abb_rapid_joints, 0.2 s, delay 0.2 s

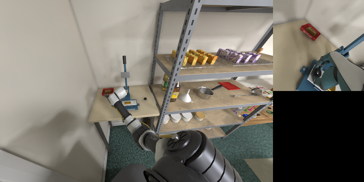R joints 30 11 79 -7 -76 28, 583 -364 55, 0 1 -100, 85 -52 -1, 20, tips 15 29 124, 24 63 125, 6 65 125, -10 40 59, -21 40 53. Torso joints 393. Base. Head -44 38. Camera 61 -63 658, 56 -54 -62, -69 -72 1
MoveAbsJ [29.8,11.4,79.4,-6.5,-76.0,28.5], vmax, fine, tool0;
g_MoveTo 20.4;
Set_thumb [14.7,28.7,124.0];
Set_index [24.0,63.5,125.0];
Set_middle [5.6,64.8,124.9];
Set_ring [-9.6,40.3,59.3];
Set_little [-21.0,39.8,53.5];
Set_torso [393.3];
Set_base [0.0,0.0,0.0];
Set_head [-43.8,38.0];

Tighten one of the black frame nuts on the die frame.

MoveAbsJ [42.2,3.5,56.2,-33.4,-90.0,77.4], vmax, fine, tool0;
g_MoveTo 5.4;
Set_thumb [18.7,52.6,116.0];
Set_index [22.1,52.1,121.3];
Set_middle [5.3,53.2,120.2];
Set_ring [-10.5,42.1,56.5];
Set_little [-21.1,40.8,51.2];
Set_base [0.2,-0.1,0.0];
